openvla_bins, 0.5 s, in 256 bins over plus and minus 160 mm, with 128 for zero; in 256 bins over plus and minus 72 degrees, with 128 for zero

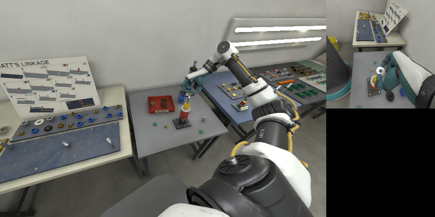R 142 -78 575, -13 91 39, -97 -19 12, 13, tips 17 26 107, 18 65 108, 6 44 66, -10 42 59, -21 41 54. Base. Head -32 43. Camera 636, 4 -68 -74

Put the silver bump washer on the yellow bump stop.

128 134 134 128 128 128 0 128 128 128 128 128 128 128 128 128 128 128 128 128 128 128 128 128 128 128 128
